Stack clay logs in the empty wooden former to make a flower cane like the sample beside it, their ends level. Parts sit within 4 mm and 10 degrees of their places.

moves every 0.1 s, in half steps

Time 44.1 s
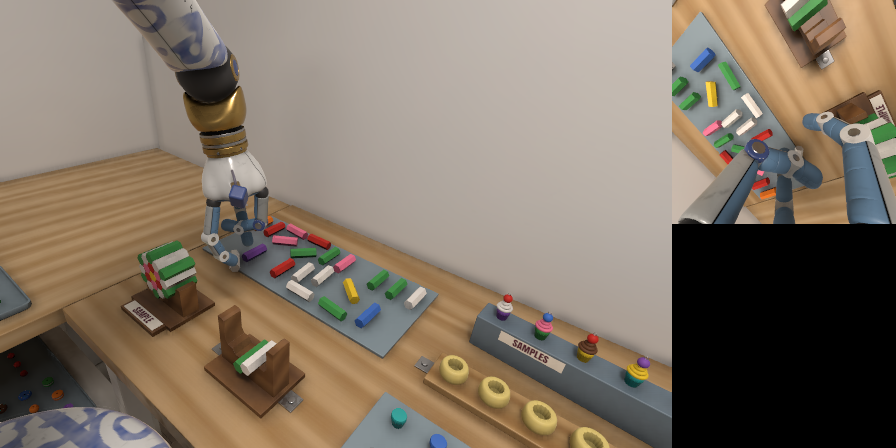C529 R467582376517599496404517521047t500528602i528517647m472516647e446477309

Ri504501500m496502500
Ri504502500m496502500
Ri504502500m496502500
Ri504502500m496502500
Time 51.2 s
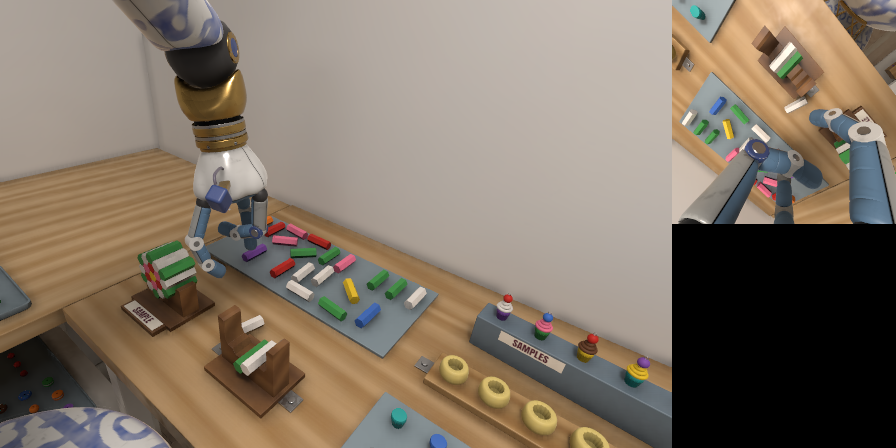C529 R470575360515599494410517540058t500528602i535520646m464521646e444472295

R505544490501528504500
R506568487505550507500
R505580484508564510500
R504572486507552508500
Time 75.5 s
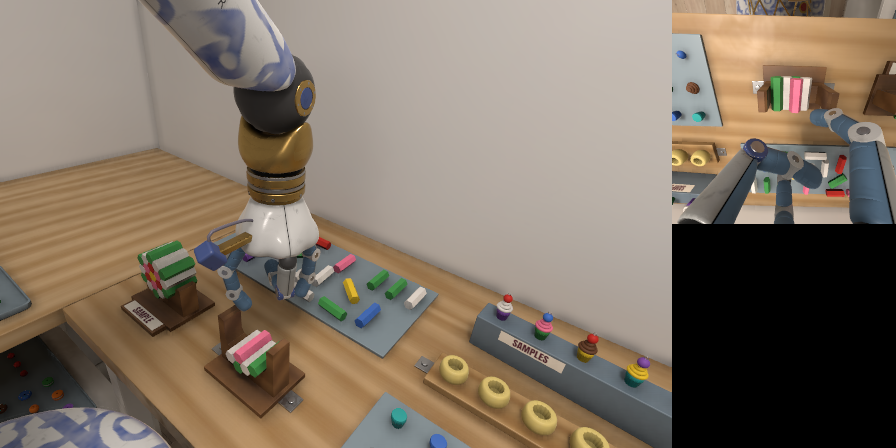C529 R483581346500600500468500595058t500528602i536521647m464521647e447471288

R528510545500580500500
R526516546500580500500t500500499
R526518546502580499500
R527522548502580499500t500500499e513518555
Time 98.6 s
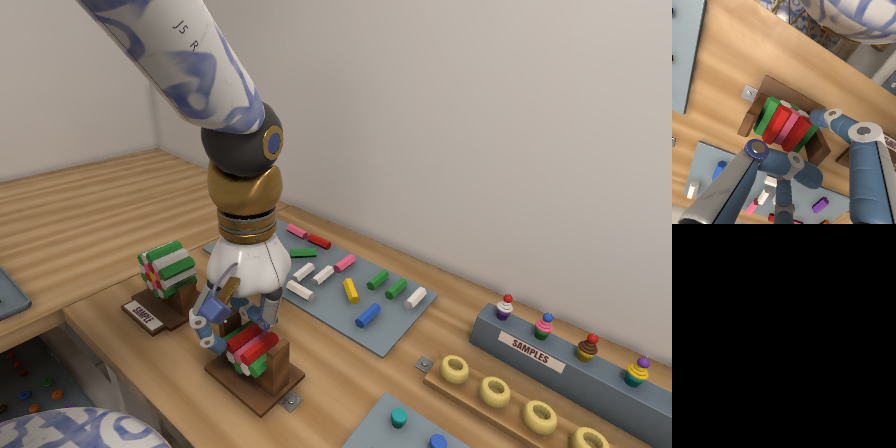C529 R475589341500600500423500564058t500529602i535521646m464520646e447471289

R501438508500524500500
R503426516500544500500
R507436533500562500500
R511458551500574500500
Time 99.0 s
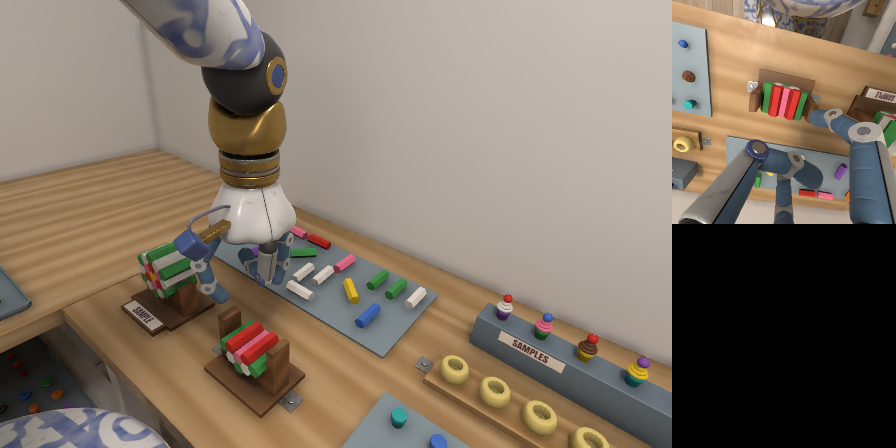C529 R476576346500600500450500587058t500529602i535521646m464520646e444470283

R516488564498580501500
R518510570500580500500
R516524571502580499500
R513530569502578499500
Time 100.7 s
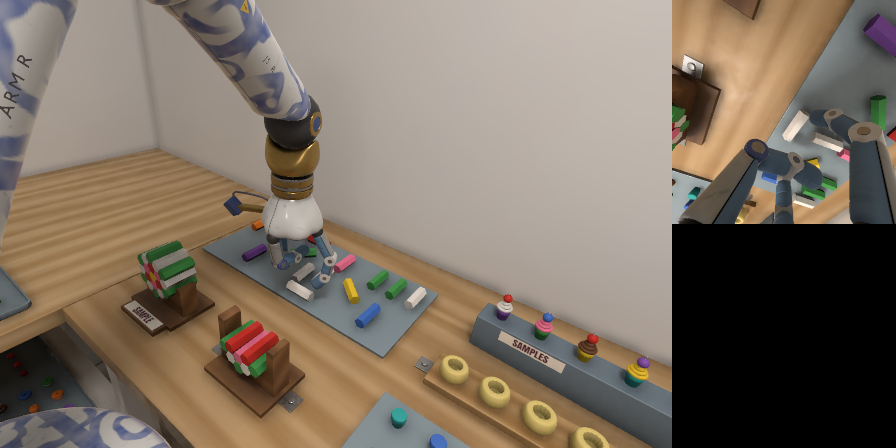C529 R483596378500600500563500578058t500529602i535521646m464520646e454484319

R503524501
R501530502
R500528500
R499522498
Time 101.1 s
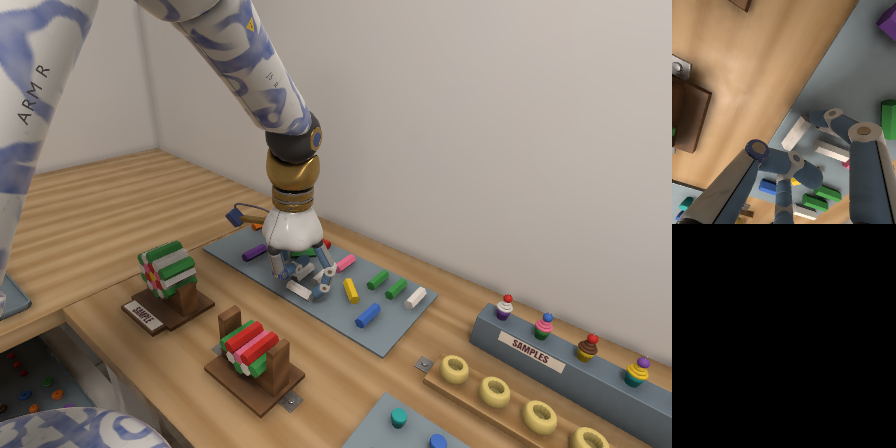C529 R483602378500600499563500578058t500529602i535521646m464520646e455486322

R500512500
R500504500
hold
R500500500
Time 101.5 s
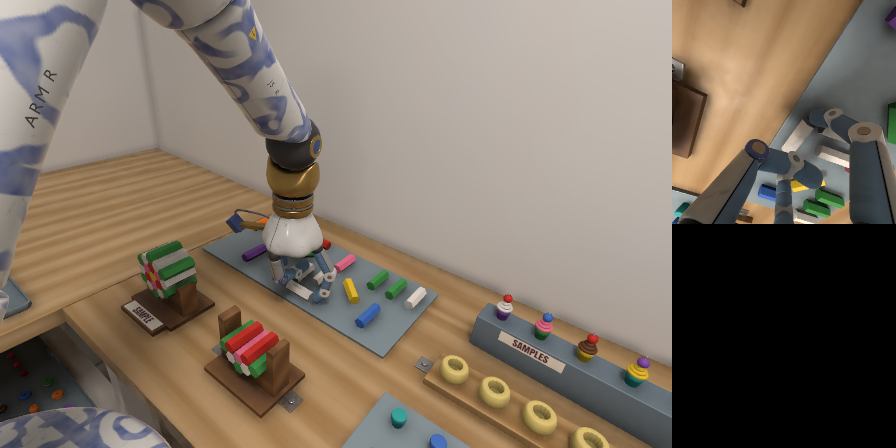C529 R483603378500600500563500578058t500529602i535521646m464520646e456487323

hold
Ri496498500m504498500
hold
Ri496498500
Ri496498500m504498500
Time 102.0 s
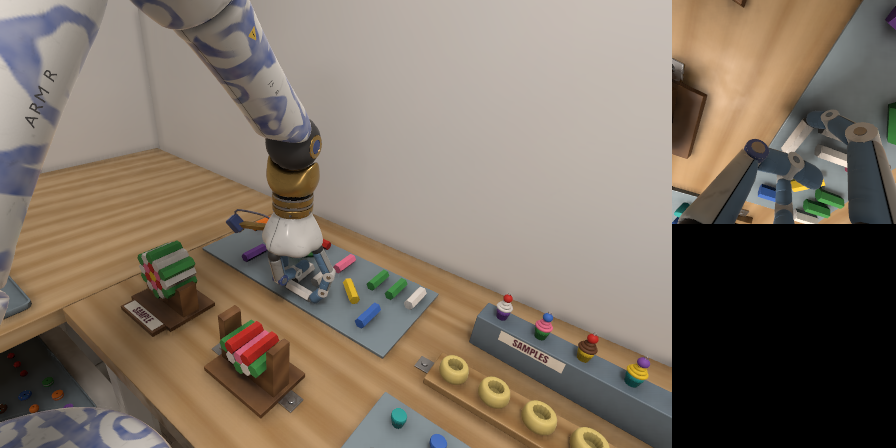C529 R483604378500600500563500578053t500529602i532519646m467518647e456487323

Ri497498500
Ri497498500m504498500
Ri497498500m504499500
Ri496498500m505499500
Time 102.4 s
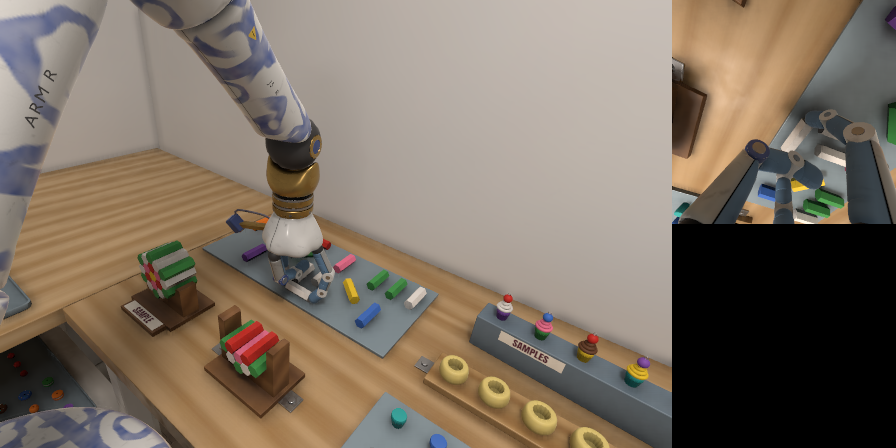C529 R483603378500600500563500578051t500529602i532517647m469517647e456487323

Rm506500500
Ri494499500m507500499
Ri493499499
hold
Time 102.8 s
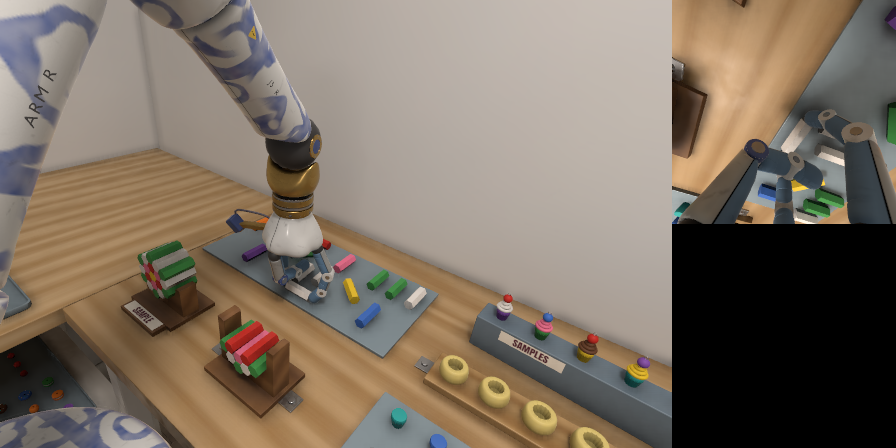C529 R483603378500600500563500578051t500529602i531517647m469518647e456486323

hold
R498480494500496500500
R499460484500488500500
R498446458500462500500
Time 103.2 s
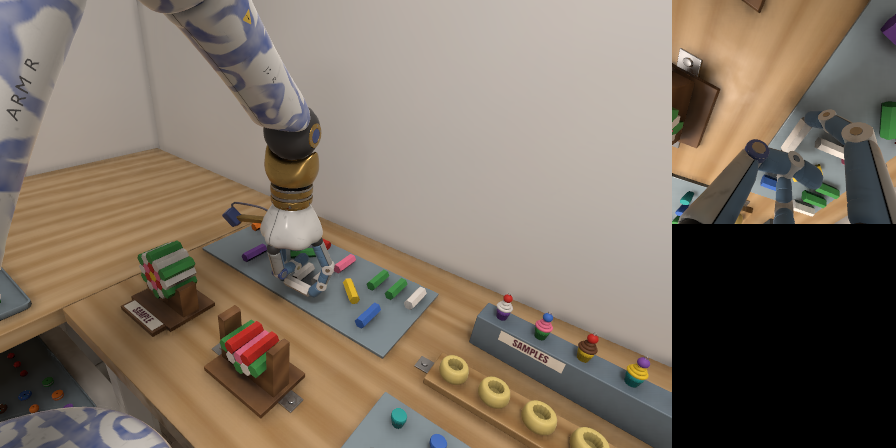C529 R483598376500600500557500582051t500529602i531517647m469518647e455484320

R497444437500436500500
R498450427500420500500
R497460425498414501500
R497466425498410501500
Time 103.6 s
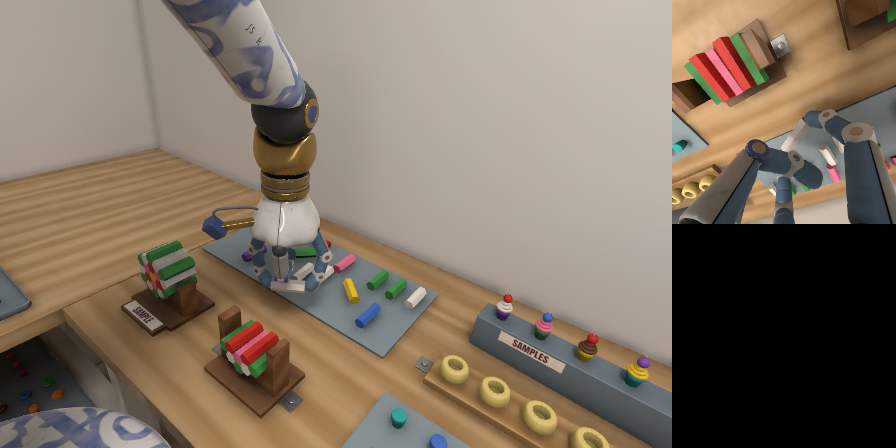C529 R483588360500600501502499600051t500529602i531517647m469518647e454476303

R498468427498412501500
R499472429498412501500
R500478428496414501500
R500490426498420501500
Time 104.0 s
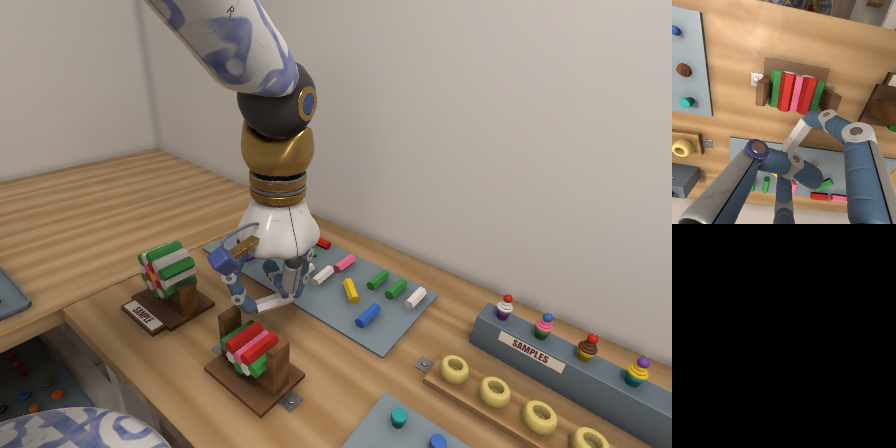C529 R483582345500600501442499581051t500529602i531517647m469518647e449471289

R500504428498432501500
R503522446498456501500
R508536468498480501500
R507534485
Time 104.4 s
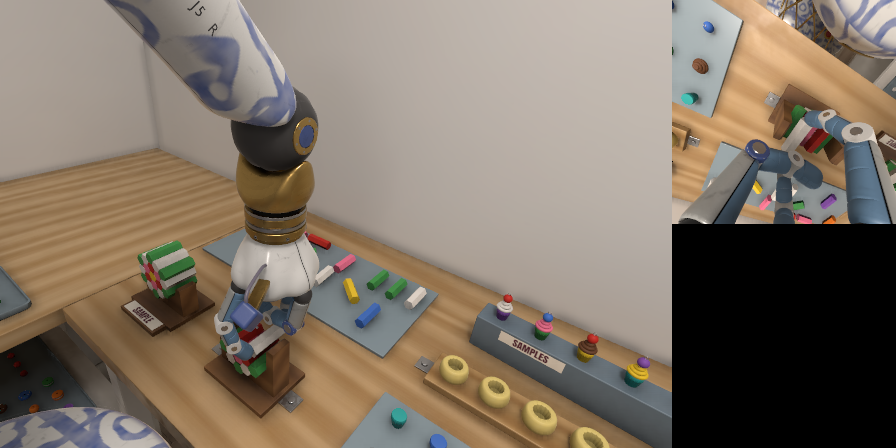C529 R484588335499600500422499563051t500529602i531517647m469518647e447470285

R504522494
R501510497499500498500
R502502499
hold
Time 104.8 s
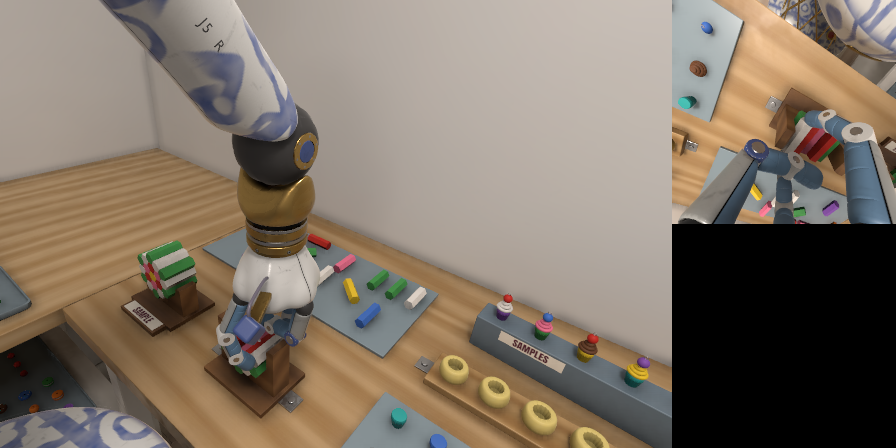C529 R484590334500600500422500562051t500529602i531517647m469518647e449471286

hold
Ri504502500m496502500
hold
Ri504503500m496503500
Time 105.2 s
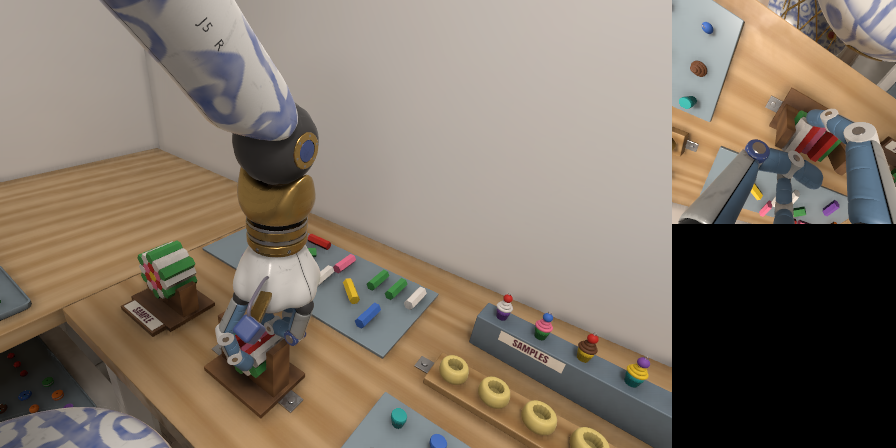C529 R484590334500600500422500563055t500529602i534519647m466519647e449471286

Ri503502500m497502500
hold
Ri501501499m499500499
hold
hold
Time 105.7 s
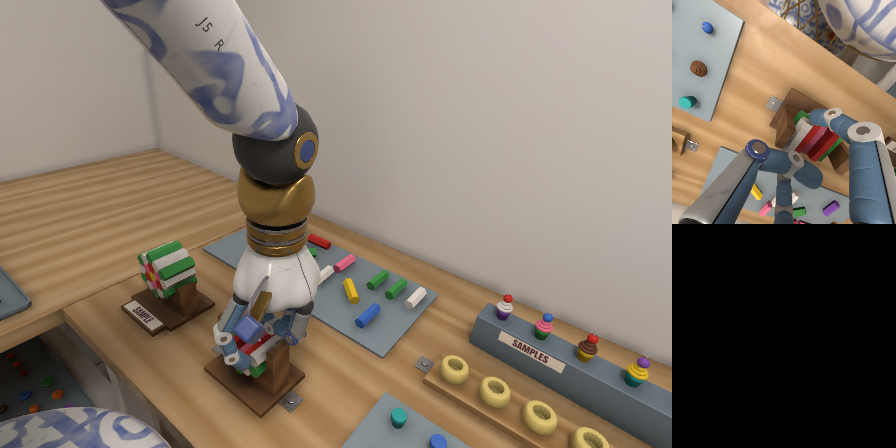C529 R484590334500600500422500563058t500529602i536520647m465520647e449471286

hold
R501482502
R504462505500498500500
R514448523500488500500
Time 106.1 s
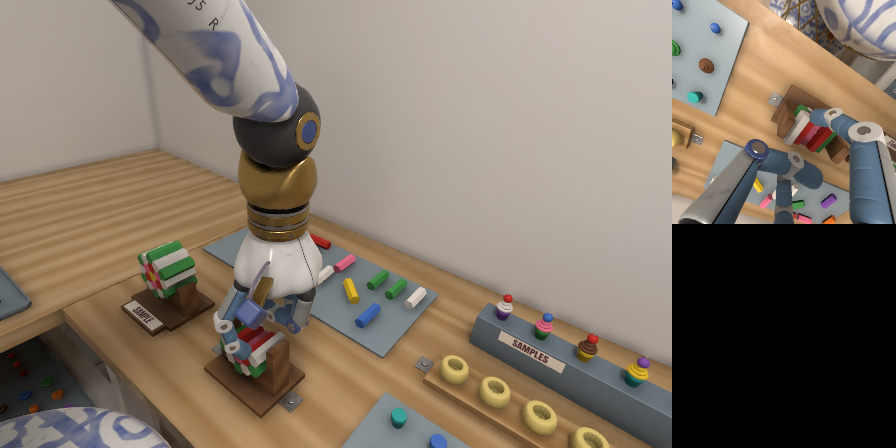C529 R485584335500600500421500561058t500529602i536520647m464520646e447470284

R528446543500478500500
R545466575498462501500
R560492600498448501500
R566516613500440500500
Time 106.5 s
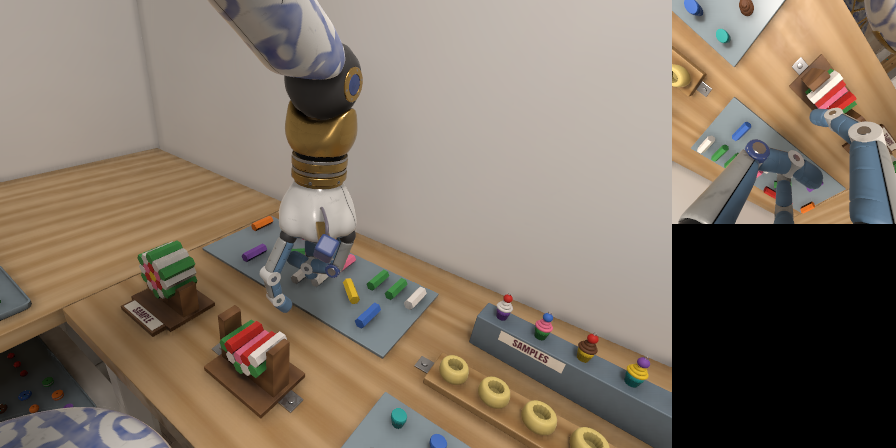C529 R495579352500600499406500534058t500529602i536520647m464520646e453472293

R564528613502438499500
R561536610502438499500
R557542605502442499500
R550544591502456499500
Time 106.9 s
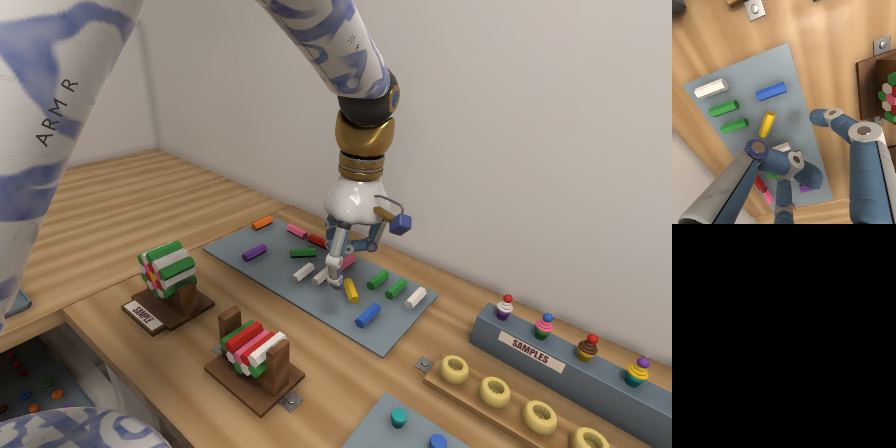C529 R507587375499600499400499492058t500529602i536520647m464520646e469484311

R540540573502470499500
R528538552504482499500
R517534530
R508524512
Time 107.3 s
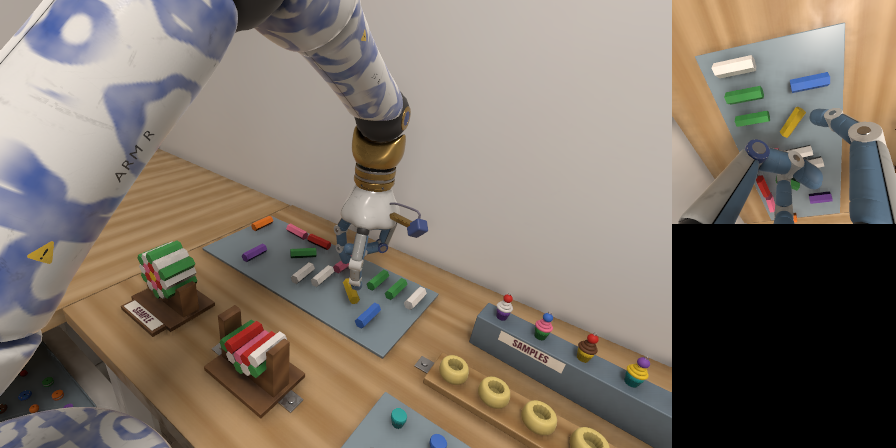C529 R513594384499600500402499481058t500529602i536520647m464520646e476494321

R501514504
R500508500
hold
hold
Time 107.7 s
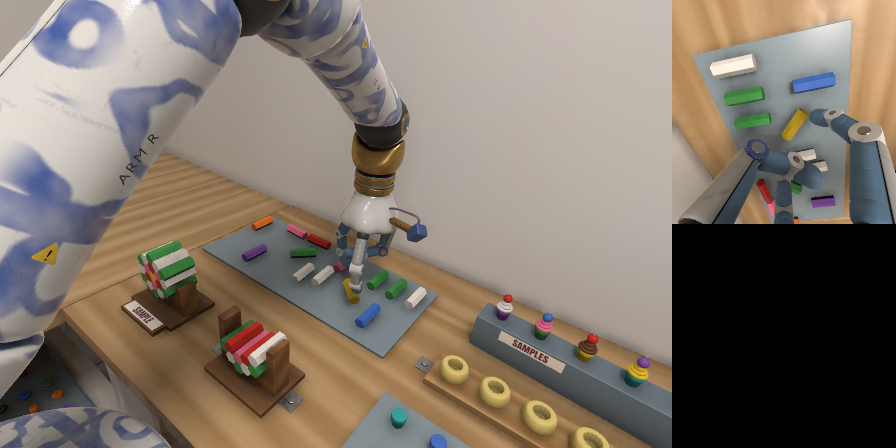C529 R513596384500600500402500482058t500529602i536520647m464520646e477494321

hold
R500512500
R500526500500498500500
R500532500
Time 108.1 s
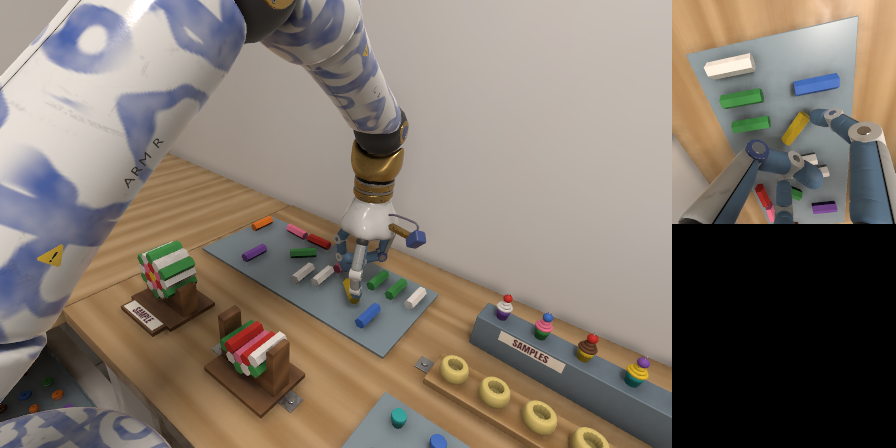C529 R513599384500600500402500481058t500529602i536520647m464520646e477495322

R500530500
R500522500
R500512500
R500504500
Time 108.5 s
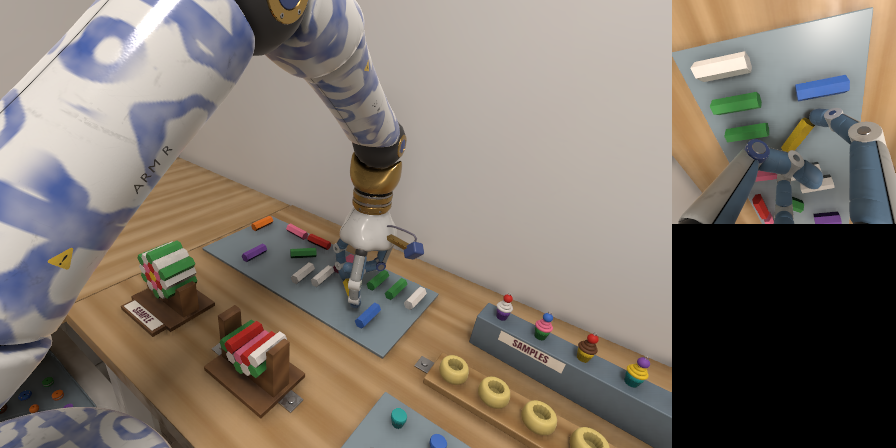C529 R513603384500600500402500481058t500529602i536520647m464520646e478497324

hold
R500500500
hold
Ri496498500m504498500
hold
Ri496498500
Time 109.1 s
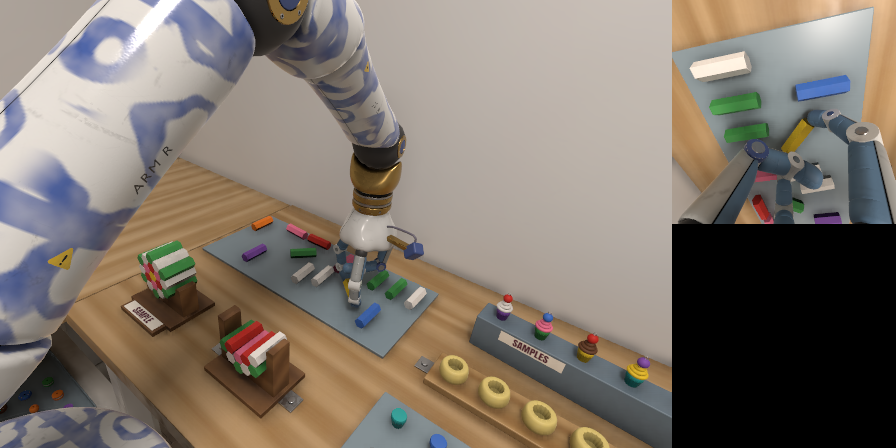C529 R513604384500600500402500481054t500529602i533519647m467519647e478497324

Ri496498500m504498500
Ri496498500
Ri496498500m504498500
Ri495498500m504498500
Rm505498500
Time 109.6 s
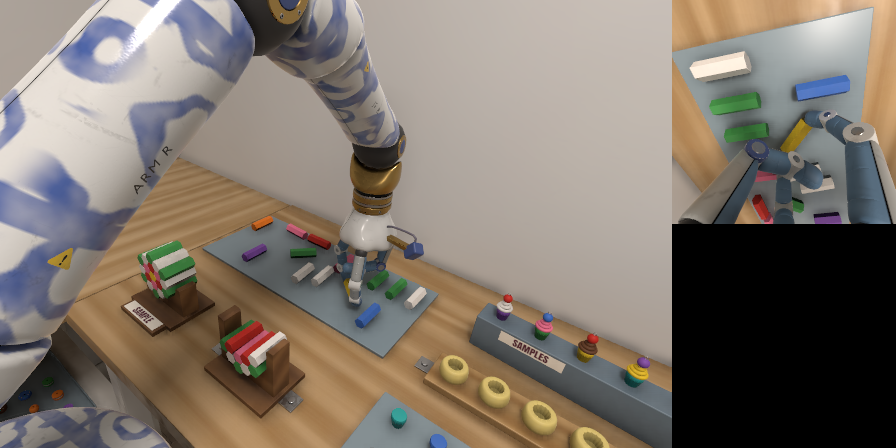C529 R513604384500600500402500481051t500529602i531517647m469517647e478497324

Ri494499499
Ri493499499m507499499
hold
hold
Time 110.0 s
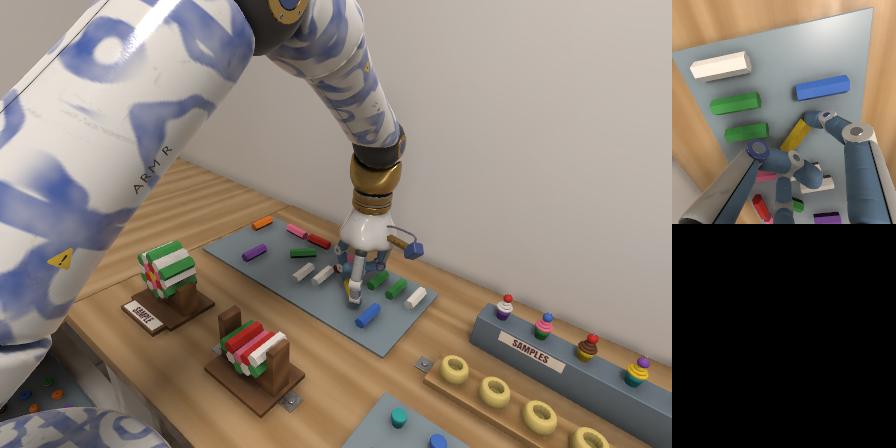C529 R513603384500600500402500481051t500529602i531517647m469517647e478497324

hold
R496482495
R488462483500506500500
R467448454500524500500
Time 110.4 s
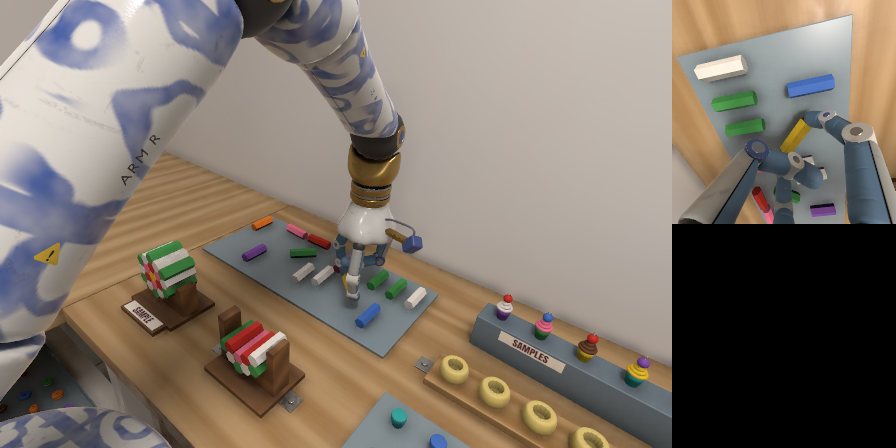C529 R511598382500600500401500484051t500529602i531517647m469517647e477495321

R446446423500542500500
R427450400500558500500
R420458392498566501500
R417466389499570503500
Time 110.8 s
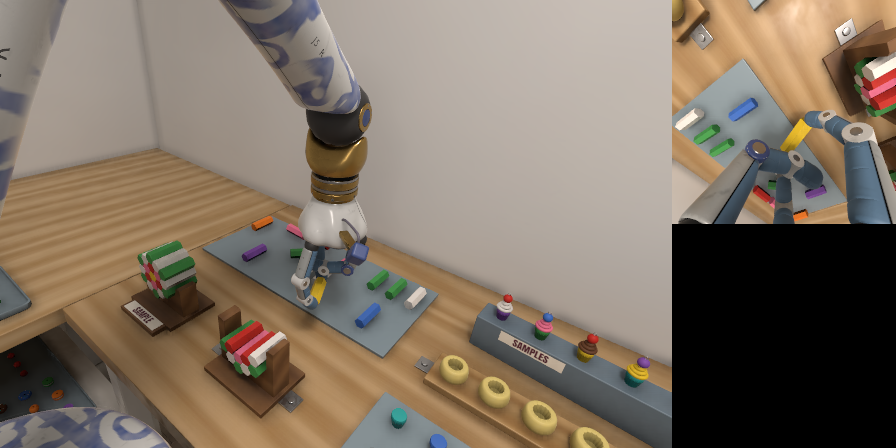C529 R496588361501600501404500527051t500529602i531517647m469517647e463479306

R419474393499566503500
R426482403499556503500
R437492420498542501500
R452506440496526501500
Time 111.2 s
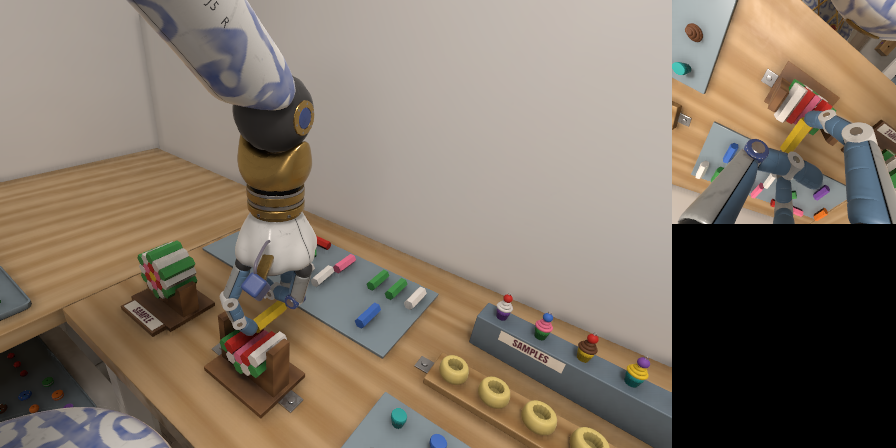C529 R481585342501600501420500560051t500529602i531517647m469517647e449471289

R467518460
R485522480499502503500
R495518493
R499510498
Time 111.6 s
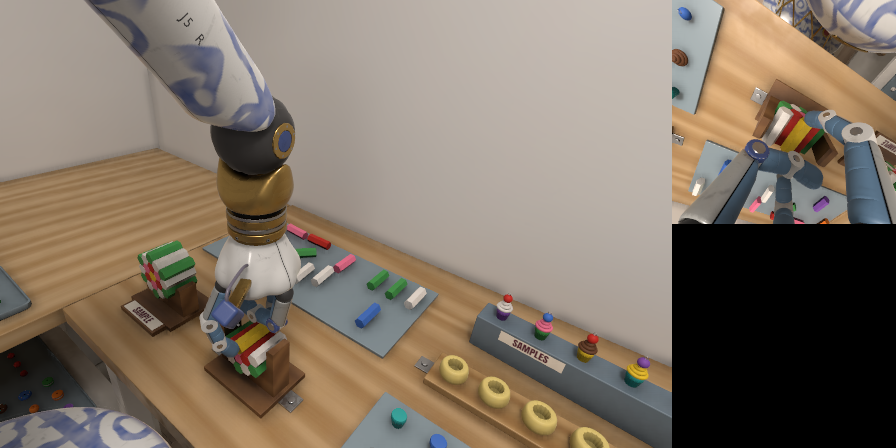C529 R478589338500600500421500562051t500529602i531517647m469517647e447471287

hold
hold
hold
Ri504502500m496502500
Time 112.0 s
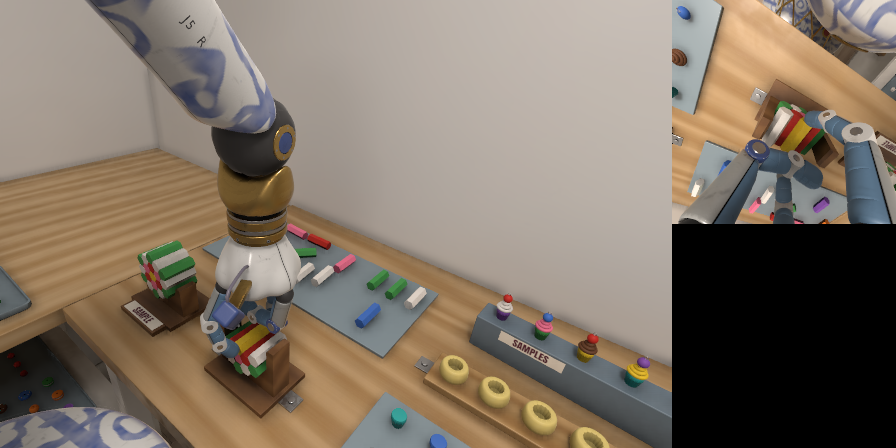C529 R478590338500600500421500562051t500529602i531517647m469517647e448471287

hold
Ri504503500m496503500
Ri503502500m497502500
hold
Ri501501499m499501499
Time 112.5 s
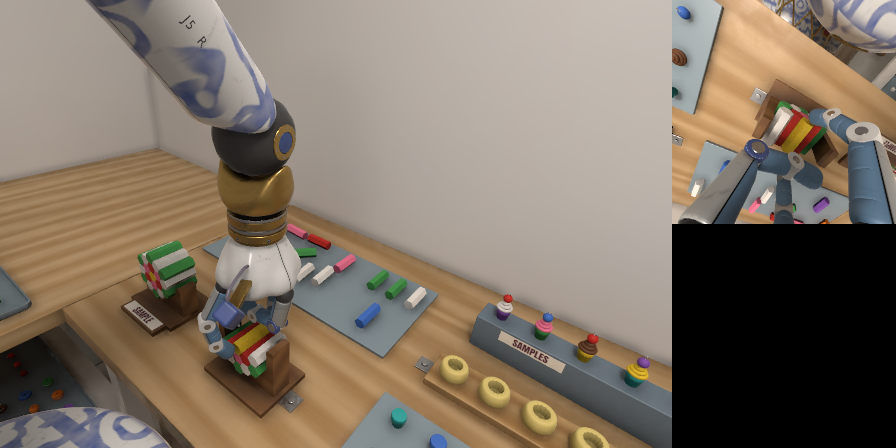C529 R478590338500600500421500562058t500529602i536520647m464520647e448471287

hold
hold
hold
R501480502
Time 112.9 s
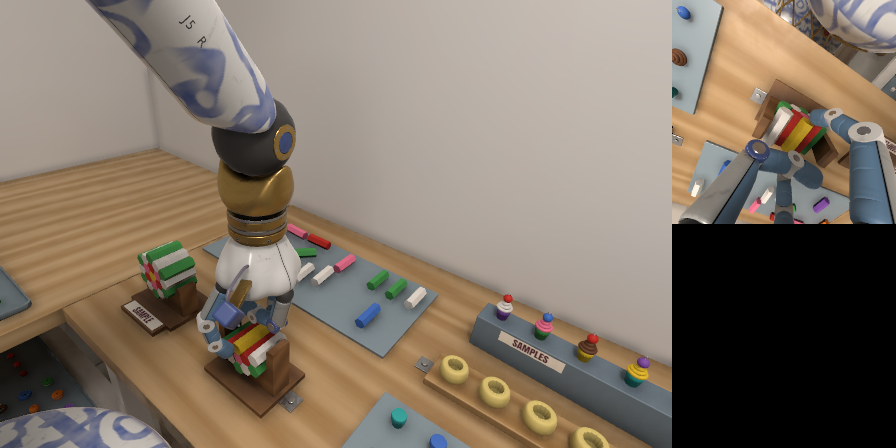C529 R478589338500600500421500562058t500529602i536521646m464521646e448471287

R502460506
R508448525
R519448549500498500500
R532468580
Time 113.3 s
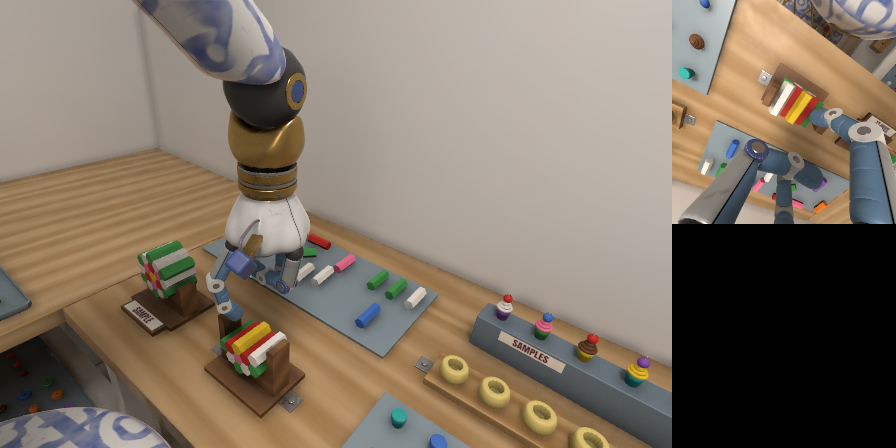C529 R481579346500600501421500561059t500529602i536521646m464521646e446470285

R542492602500496500500
R547516613500496500500
R546530615500496500500
R545538611502496499500e545552601
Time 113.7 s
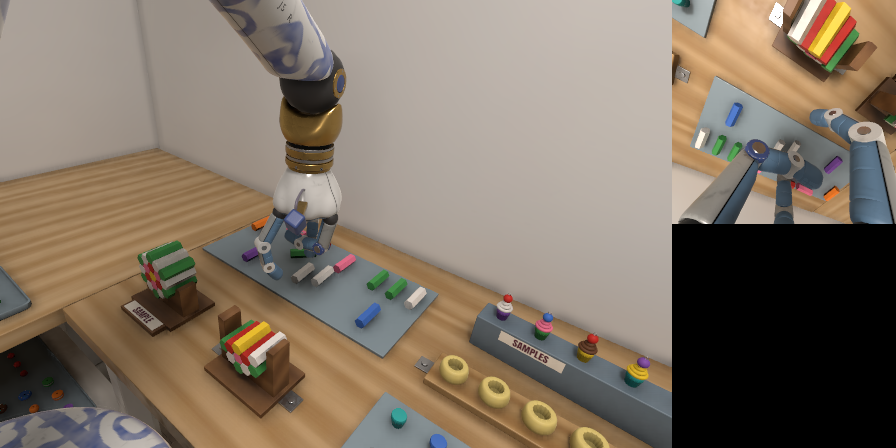C529 R490582369499600499419500559059t500529602i536521646m464521646e457477304

R544542608501496497500
R536542593501496497500
R531540578
R523538554
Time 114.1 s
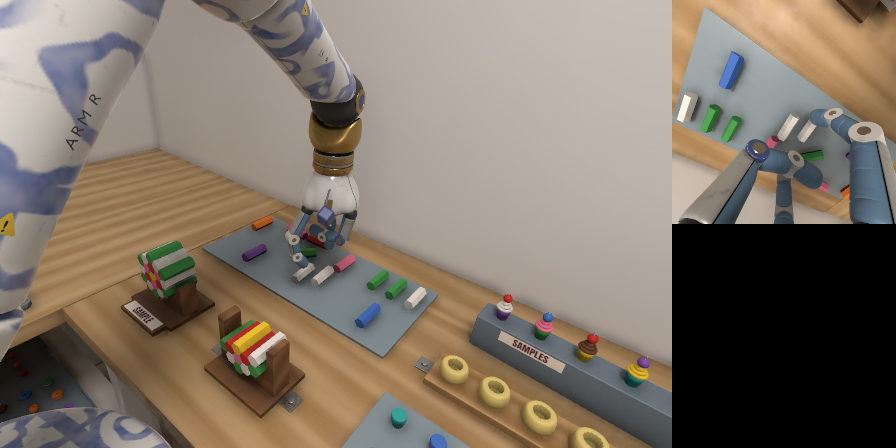C529 R498591388499600499418500557058t500529602i536521646m464521646e465489322

R513534531
R506526513
R502516506
hold
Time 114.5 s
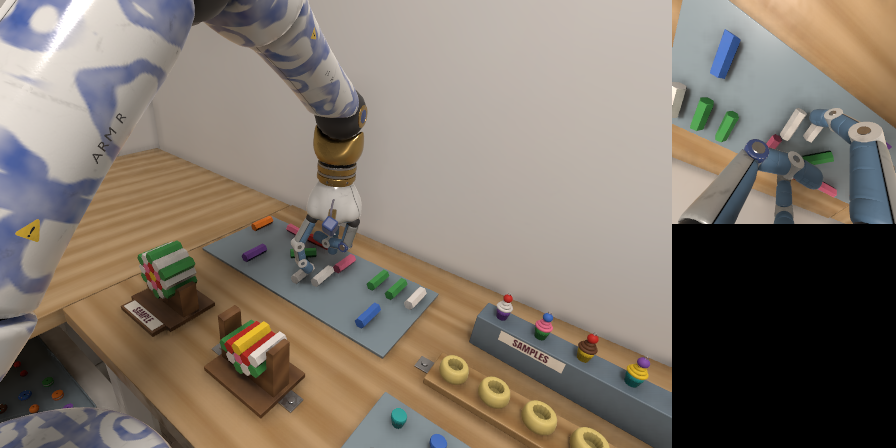C529 R499596391500600500418500557059t500529602i536521646m464521646e467493326

hold
hold
R500508500500498500500
R500516500500496500500
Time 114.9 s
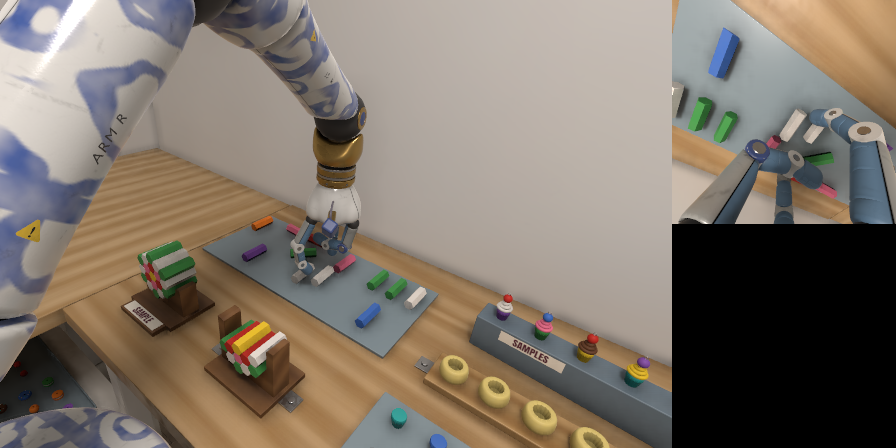C529 R499597391500600500417500556059t500529602i536521646m464521646e467494326

R500524500
R499526498
R499520498
R500512500
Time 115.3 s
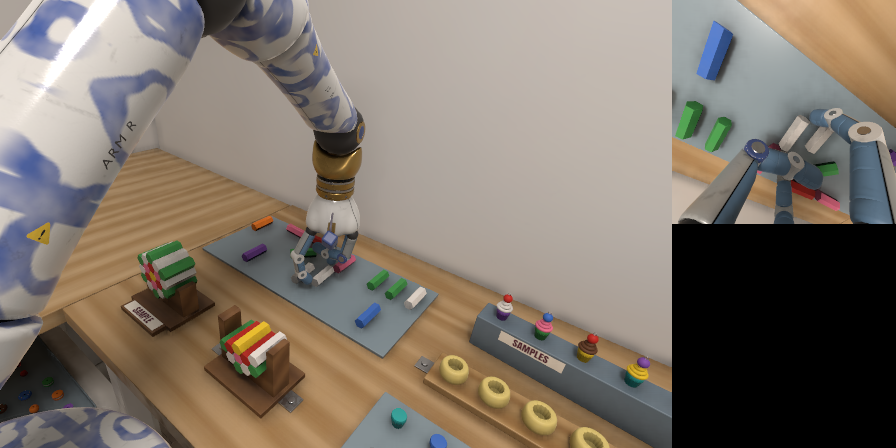C529 R499602391500600500417500556059t500529602i536521646m464521646e468495328

hold
R499502498
R496500495
R495498491
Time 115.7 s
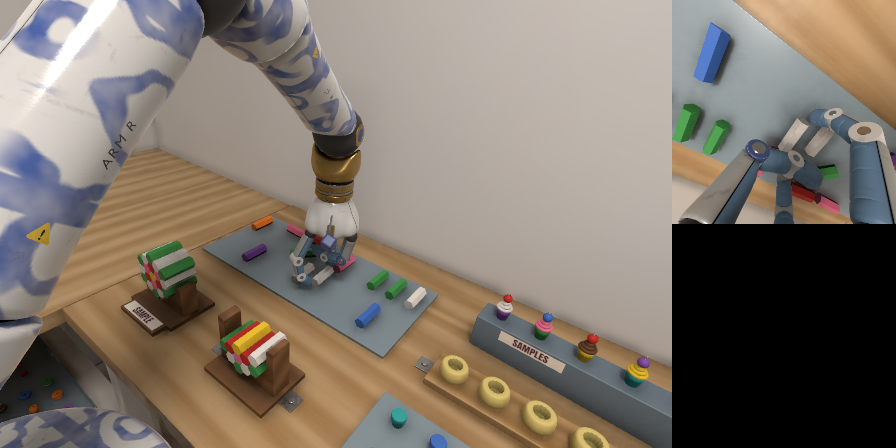C529 R498602390500600500417500556059t500529602i536521646m464521646e468495328

R494498489
R494498489
R495500493
hold
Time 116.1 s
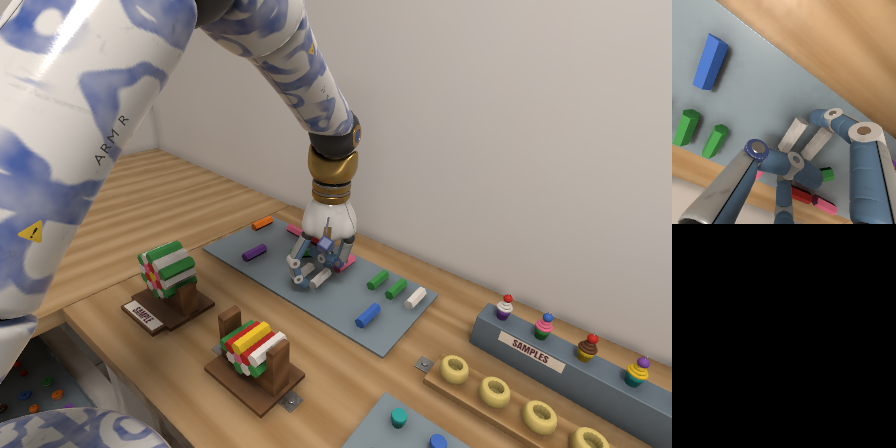C529 R497602388500600500417500556059t500529602i536521646m464521646e467494327

R501502502
R501502504
R501504502
R500506500
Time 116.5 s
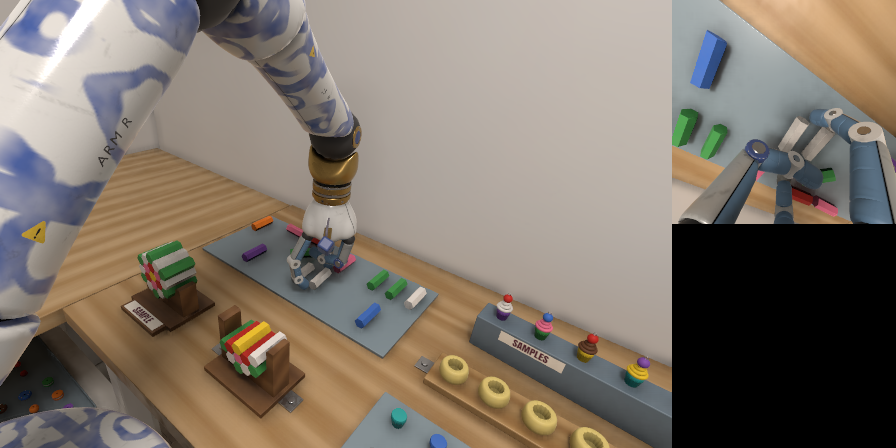C529 R497603389500600500417500556059t500529602i536521646m464521646e467494327

R500506500
hold
hold
R500500500
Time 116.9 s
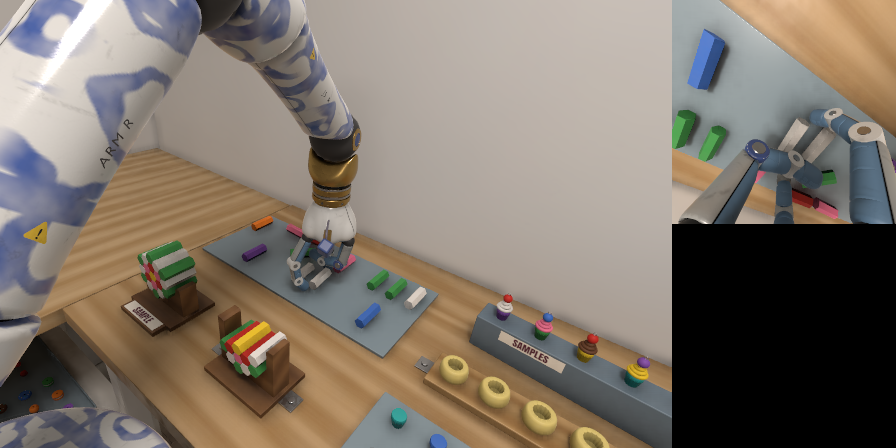C529 R497604389500600500417500556059t500529602i536521646m464521646e468495328

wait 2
Ri496498500m504498500
hold
Rm504498500
Ri496498500m504498500
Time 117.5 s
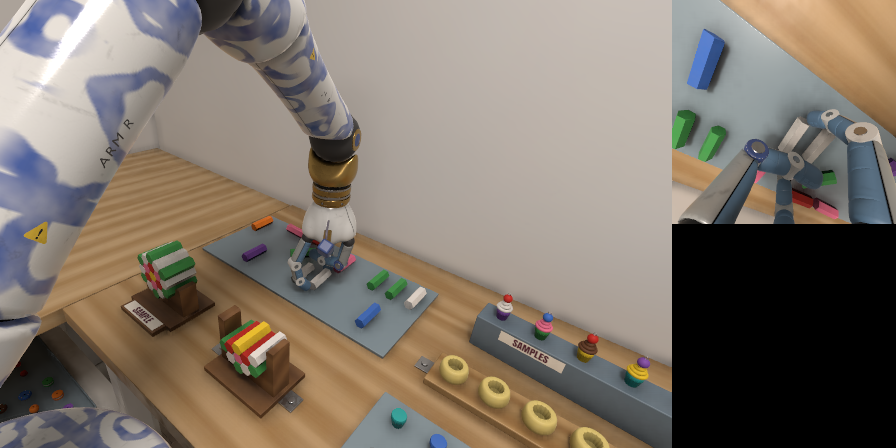C529 R497604389500600500417500556054t500529602i533519647m467519647e468495328

hold
Ri496498500m504498500
Ri496498500m504498500
hold
Ri495498500m505498500
Ri494498499m506498499
Ri493499499m507499499
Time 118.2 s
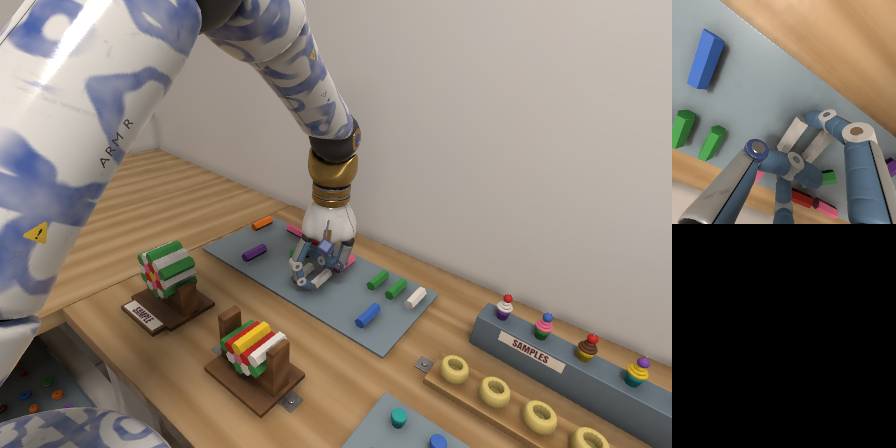C529 R497604389500600500417500556051t500529602i531517647m469517647e468495327

hold
R499496498
R498480494
R492460484
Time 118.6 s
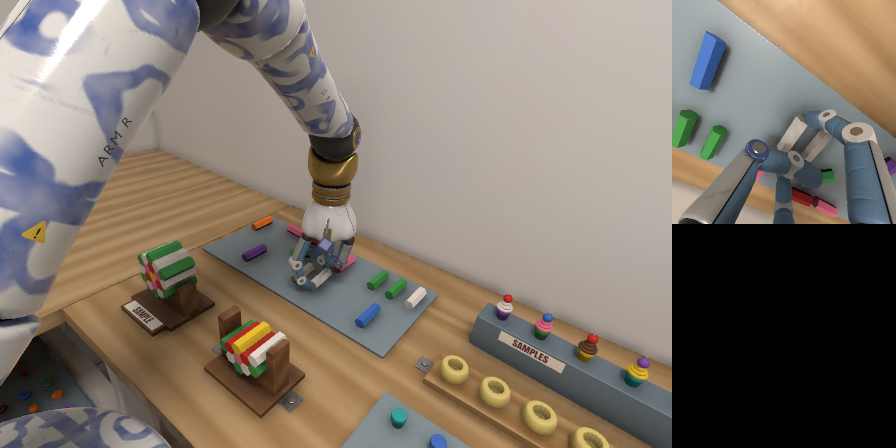C529 R497602388500600500417500556051t500529602i531517647m469517647e467494327

R477444451500502500500
R462438420500506500500
R450440399500508500500
R444448388498508501500
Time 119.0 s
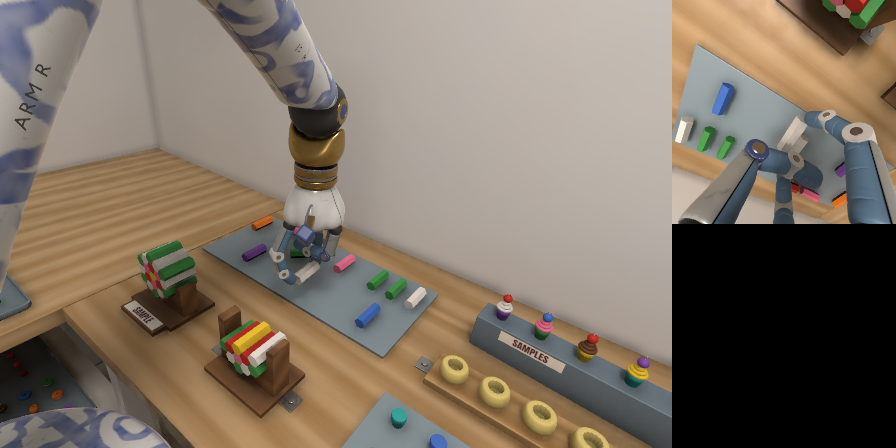C529 R490590374501600501419500559051t500529602i531517647m469517647e460481312

R443458384499508503500
R442466387499508503500
R444482399498508501500
R450500418
